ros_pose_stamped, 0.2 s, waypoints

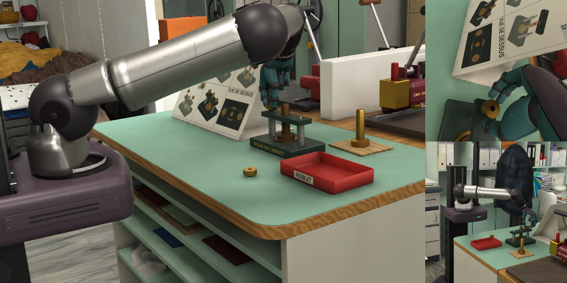R 602 234 113, -1 -2 -100, 25 97 -2, 30, tips 15 24 124, 24 69 125, 6 69 125, -10 42 56, -22 41 51. Camera -53 -908 382, 38 89 -27, 91 -41 -7
pose: {position: {x: 0.6019, y: 0.2340, z: 0.1127}, orientation: {x: -0.125, y: -0.992, z: 0.011, w: 0.002}}
gripper: {position: 0.0299}
thumb: {thumb_x: 0.0155, thumb_y: 0.0244, thumb_z: 0.1243}
index: {index_x: 0.0244, index_y: 0.0695, index_z: 0.1249}
middle: {middle_x: 0.0065, middle_y: 0.0690, middle_z: 0.1247}
ring: {ring_x: -0.0101, ring_y: 0.0423, ring_z: 0.0565}
little: {little_x: -0.0218, little_y: 0.0411, little_z: 0.0510}

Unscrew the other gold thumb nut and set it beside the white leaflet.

pose: {position: {x: 0.6001, y: 0.2346, z: 0.1107}, orientation: {x: -0.530, y: -0.848, z: 0.003, w: 0.002}}
gripper: {position: 0.0294}
thumb: {thumb_x: 0.0158, thumb_y: 0.0248, thumb_z: 0.1242}
index: {index_x: 0.0240, index_y: 0.0689, index_z: 0.1250}
middle: {middle_x: 0.0065, middle_y: 0.0694, middle_z: 0.1248}
ring: {ring_x: -0.0100, ring_y: 0.0415, ring_z: 0.0619}
little: {little_x: -0.0210, little_y: 0.0395, little_z: 0.0569}
